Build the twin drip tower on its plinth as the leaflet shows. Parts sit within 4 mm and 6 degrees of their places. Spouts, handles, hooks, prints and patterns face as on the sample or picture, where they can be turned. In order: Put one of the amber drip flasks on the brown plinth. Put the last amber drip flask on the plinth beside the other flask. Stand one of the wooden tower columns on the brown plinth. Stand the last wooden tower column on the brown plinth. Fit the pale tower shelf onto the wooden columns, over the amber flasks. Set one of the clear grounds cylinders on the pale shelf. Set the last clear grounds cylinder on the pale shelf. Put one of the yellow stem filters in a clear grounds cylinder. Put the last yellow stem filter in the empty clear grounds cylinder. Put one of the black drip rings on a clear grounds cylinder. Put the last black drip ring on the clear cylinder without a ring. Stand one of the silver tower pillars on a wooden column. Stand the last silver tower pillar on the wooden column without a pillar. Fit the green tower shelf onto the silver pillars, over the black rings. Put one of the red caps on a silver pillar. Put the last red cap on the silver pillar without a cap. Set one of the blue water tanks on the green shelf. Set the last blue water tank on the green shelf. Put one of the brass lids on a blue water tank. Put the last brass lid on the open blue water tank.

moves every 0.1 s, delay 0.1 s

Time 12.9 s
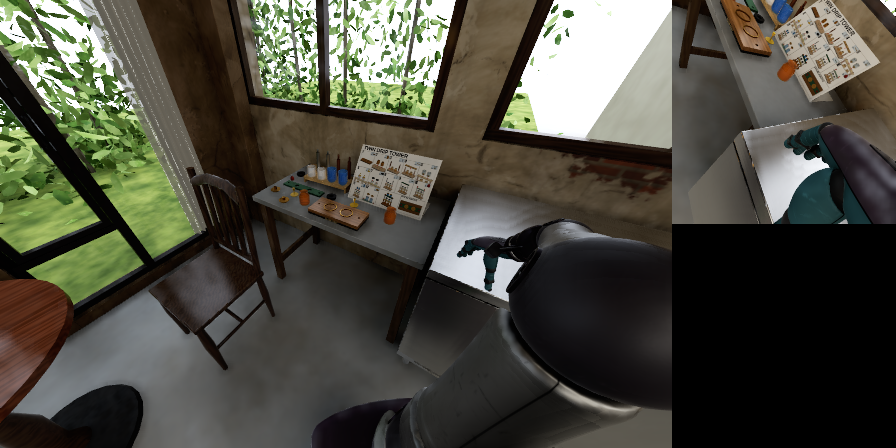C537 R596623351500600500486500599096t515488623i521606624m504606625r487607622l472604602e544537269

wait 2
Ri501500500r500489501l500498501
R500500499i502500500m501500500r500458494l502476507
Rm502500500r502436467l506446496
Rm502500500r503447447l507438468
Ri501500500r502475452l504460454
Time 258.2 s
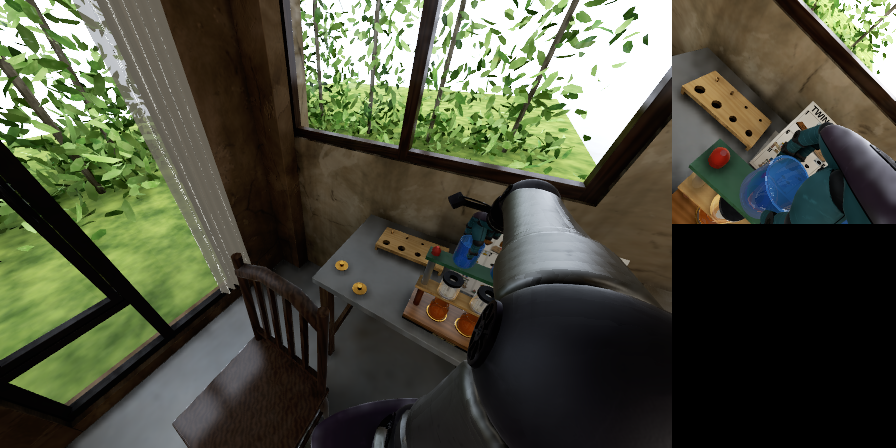C537 R589606356499600500541500591050t515514624i524579625m506580625r490543556l478541551e531536258

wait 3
Rt501514498i499493499m500493499
Rt500505500i500498500m500498500
R500499500t500499500i500501500m500501500
R500497500t500497500i500503500m500503500
R500492499t500495500i500505500m500505500
R500485499t500491500i500509500m500509500r500498504l500499503
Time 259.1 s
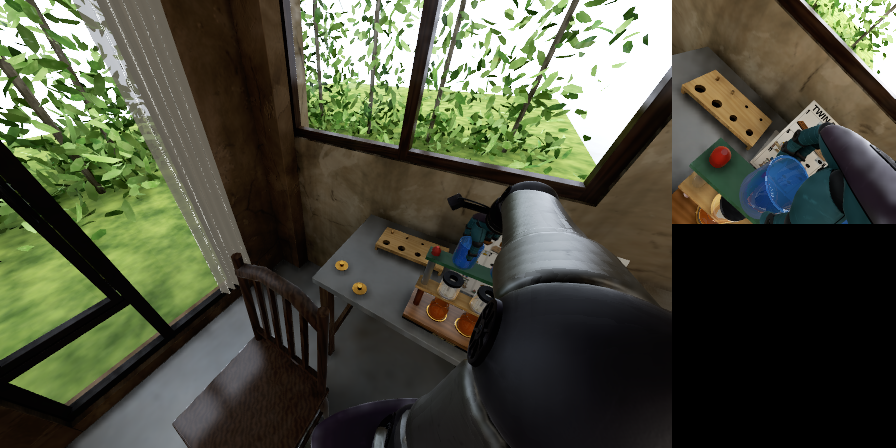C537 R589606356499600500541501591054t515512625i524581625m506582625r490543556l478541551e532536258

R499474500t500493500i500507500m500506500r500499504
R497467502t500496500r500498507l501498506
R487473509500498500500l501499503
R476486517500497500500r500500504l500500502
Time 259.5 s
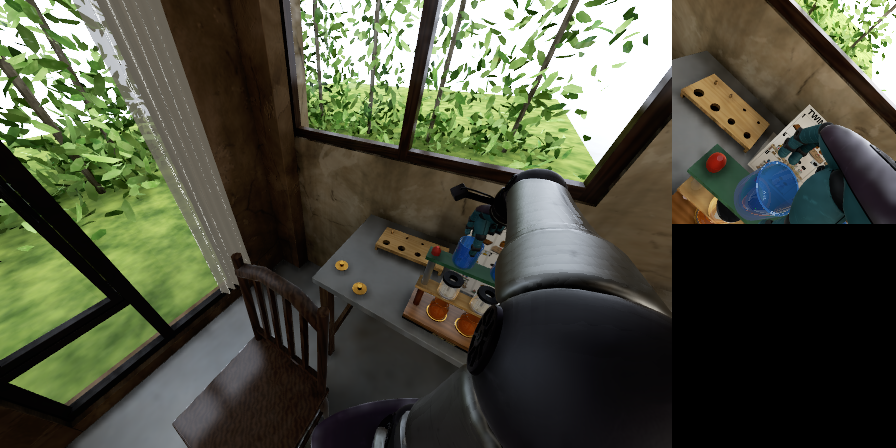C537 R588599356499600500541500591069t515504625i524589625m506589625r490541560l478540554e531536257

R464505526500495500500r500500502l500500502
R457521532500495500500r500500502
R453533534500494500500t500501500r500500502
R452539535500494500500r500500502l500500502
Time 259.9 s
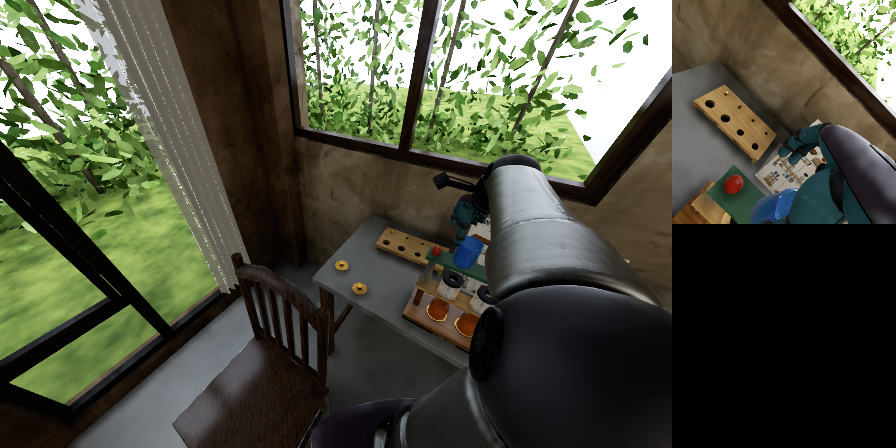C537 R577600365499600500536500593070t515504625i524589625m506589625r490541564l478539558e533536260

R453542534500494500500
R453544533500494500500
R454544533501494500500l501500501
R454544532501494500500
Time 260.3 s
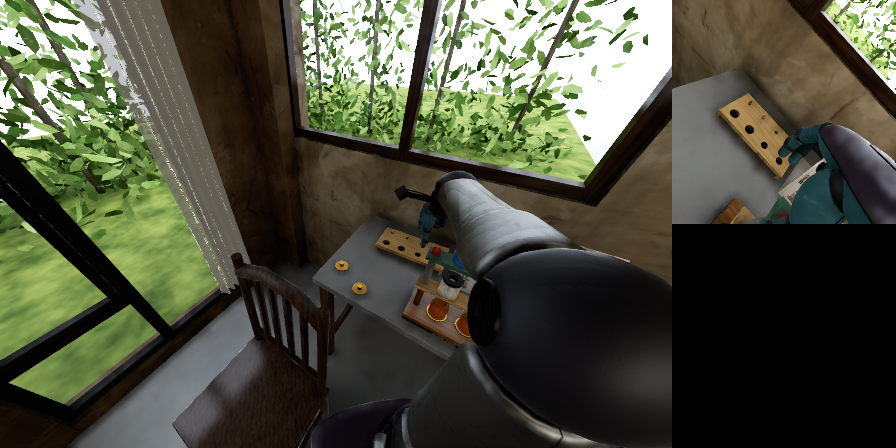C537 R561614377500600499529501596069t515505625i524589625m506589625r490541566l478539559e536536269

R454545532501495501500
R454545532500495501500
R454545532500494500500
R455545532501494500500
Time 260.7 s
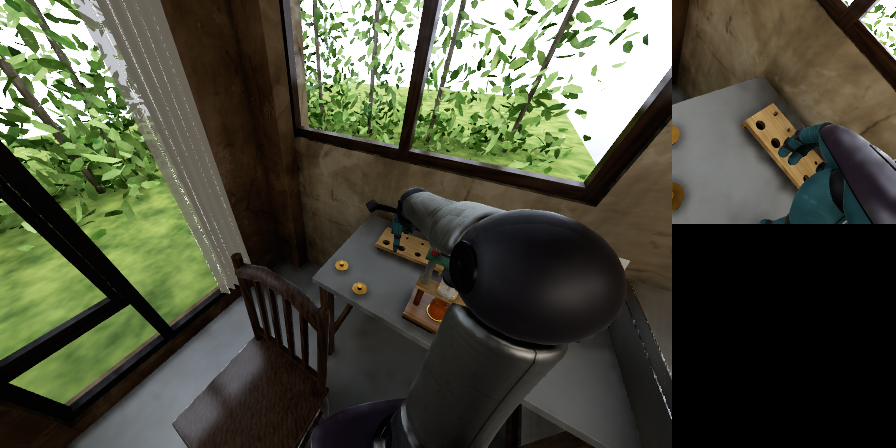C537 R546629388499600499524501597069t515505625i524589625m506589625r490541566l479539560e537539283

R455545532501494500500
R455546531501495500500
R456546531501495500500
R456547530501495500500
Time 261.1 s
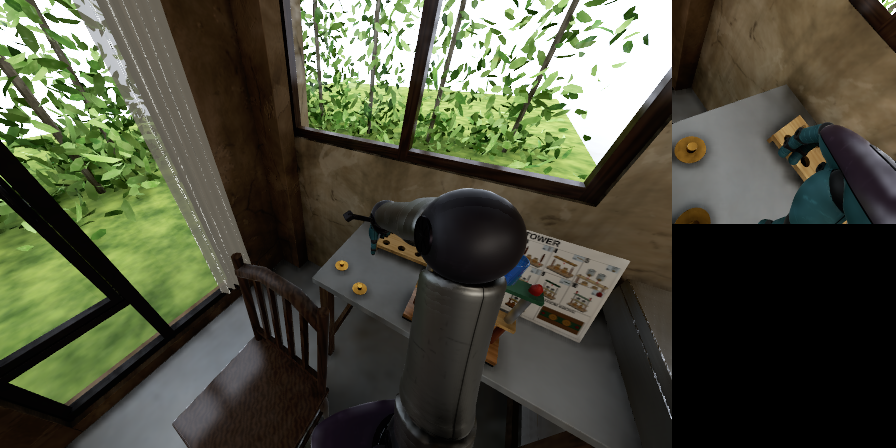C537 R531644399500600499517501599069t515505625i524589625m506589625r490541566l479539560e532545299

R457548530500494500500
R459549530500495500500
R461550528501495500500
R465549525501496500500
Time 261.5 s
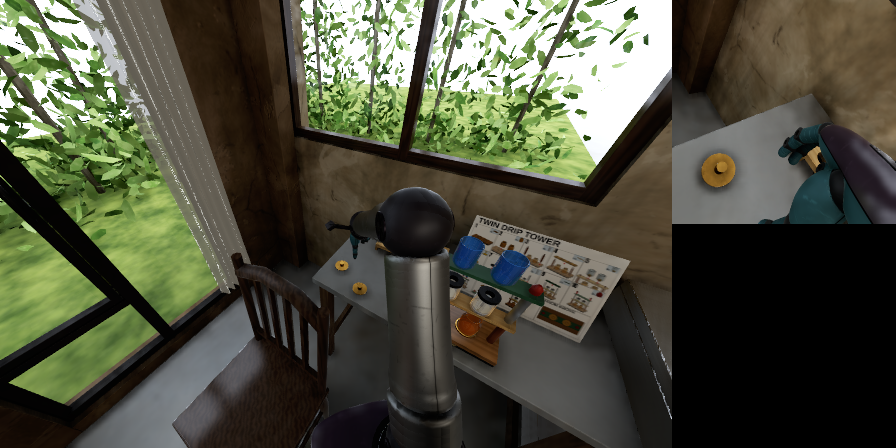C537 R516661409500600499511501599069t515505625i524589625m506589625r490541566l479539560e523555315

R473542518501496500500
R483533512
R492520505
hold
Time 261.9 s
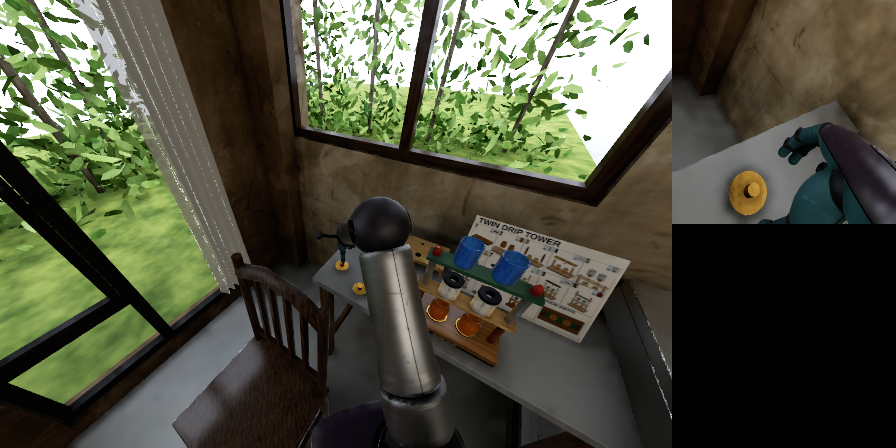C537 R508674415500600499507501600069t515505625i524589625m506589625r490541566l479539560e517563323

hold
hold
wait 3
R502499499
hold
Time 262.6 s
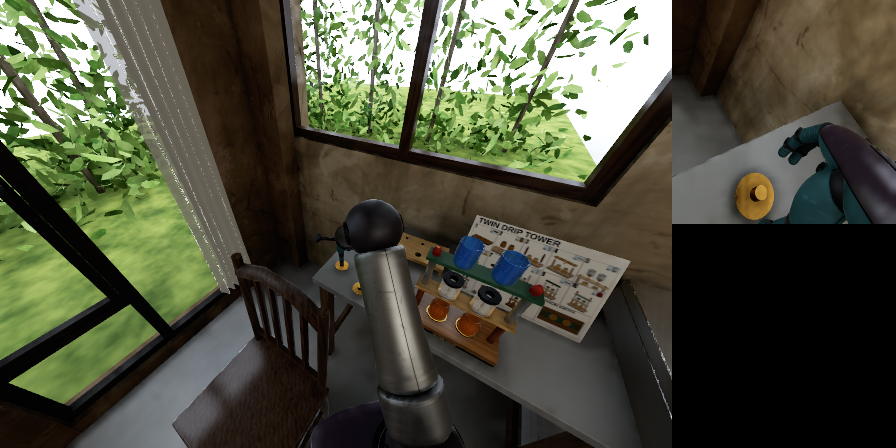C537 R507676416500600500507500600069t515505625i524589625m506589625r490541566l479539560e516564323

hold
hold
R500508499t500505500i500494500m500494500
R500516500t500511500i500488500m500488500
R500525500t500511500i500488500m500488500
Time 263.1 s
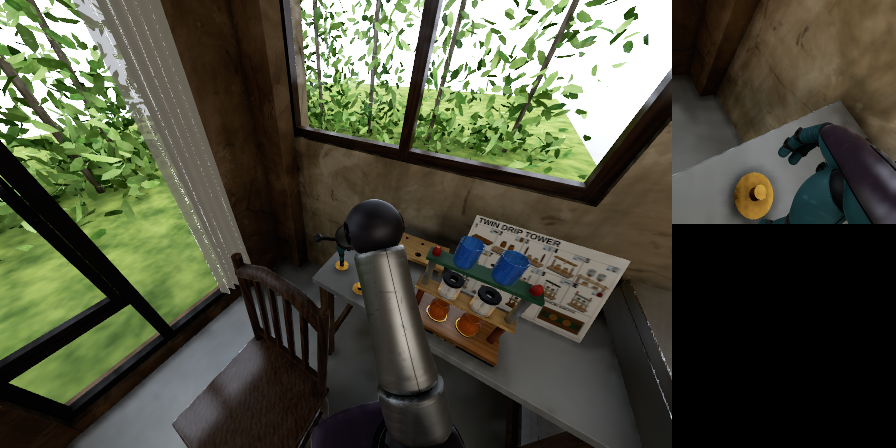C537 R508676416500600500507500600067t515506625i524588625m506588625r490541566l479539560e516564324

R501528500t500511500i500488500m500488500
R501525499t500510500i500489500
R501519499t500509500i500495500m500494500
R501511499t500503500i500496500m500495500
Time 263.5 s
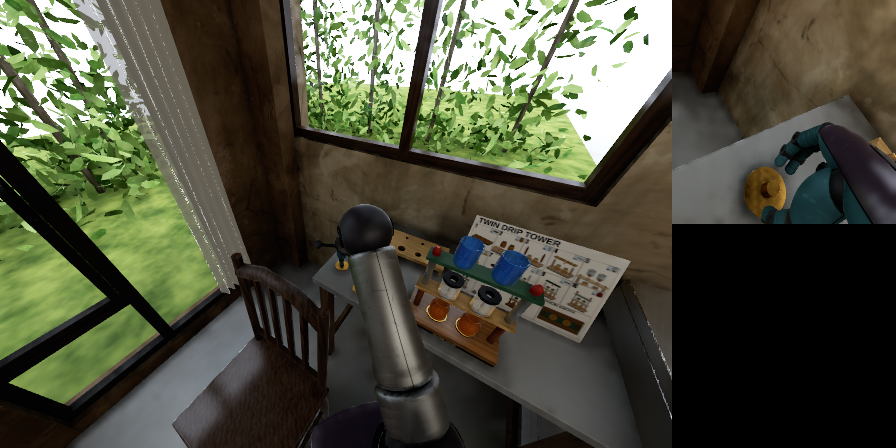C537 R507686416500600500507500600036t515521625i524571626m506572626r490541566l479539560e513570328

Rm500499500
Rt500504499i499496499m500497499r500500499l500500499
Rt500501500i500499500m500499500r500499500l500499500
Rt501507499i499497499m500496499r500500499l500500499
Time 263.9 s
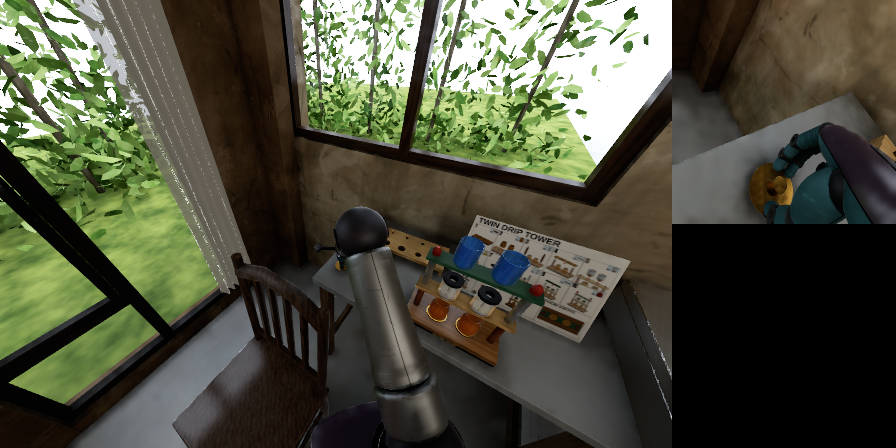C537 R507688416500600500507500600028t515525624i524568625m506568625r490540566l479539559e512571328

Rt500500501i500501500m500500501r500500501l500500501
Rt500504500i500496500m500495500
Rt500503500
Rt500506500m500494500
Ri500496500m500495500
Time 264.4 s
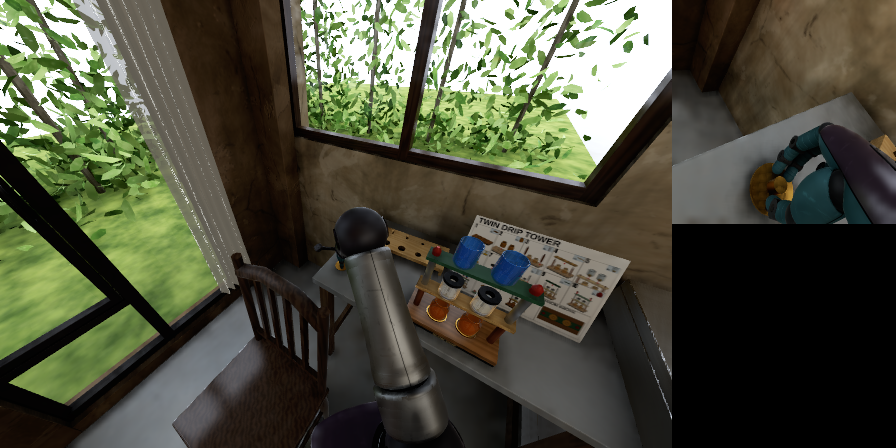C537 R507688416500600500507500600019t515530624i524564625m506563625r490541567l479539560e512571328

Rt500504500i500496500m500495500
Rt500505500i500496500m500494500
Rt500501500i500495500m500499500
Ri500495500
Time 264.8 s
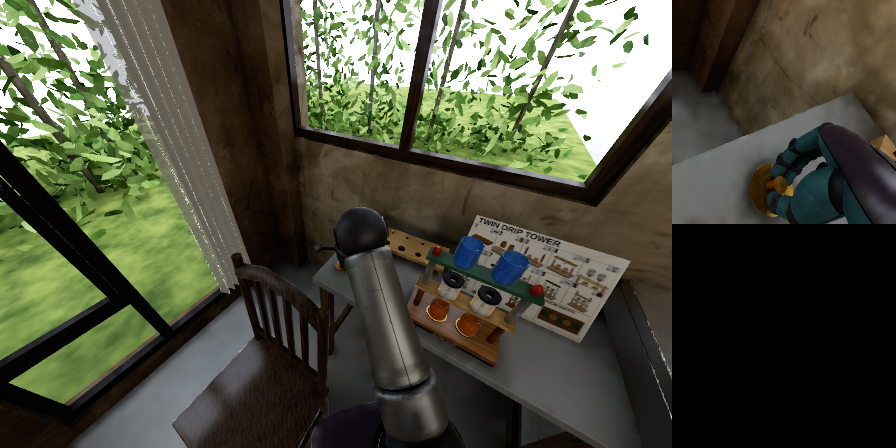C537 R507688416500600500507500600013t515532625i524560625m506559626r490541567l479539560e512571328

Rt500504499i500499500m500497499r500500499
Rt500510497i499499499m500494498r500500498l500500499
Rt501514496i499497498m500493497r500500497l500500497
Ri499496498r500500497l501500497
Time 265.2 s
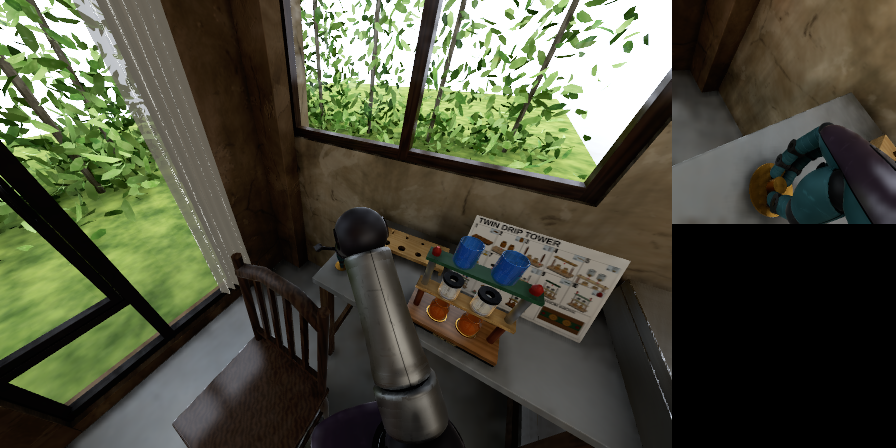C537 R507688416500600500507500600011t515533625i524560625m507559626r490541565l479539559e512571328

R501493499r500500497
R502482499r500500497l501501497
R506466496i499495498m499493497r500500497e519479488
R512451492500501501500
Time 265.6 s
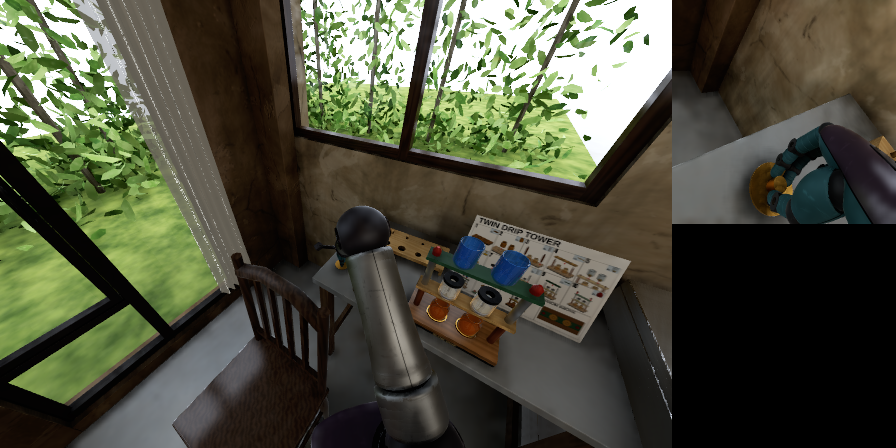C537 R508684415500600500507500600011t516534625i524560625m507558626r490540561l479540555e514568326

R520441486500503501500r500500497l500500498
R526437482500503500500t501513496l500500498
R531438477500504500500t501514496i499494499r500501497l500500498
R535439475499504500500t501515495i499494498m500492497l500501498
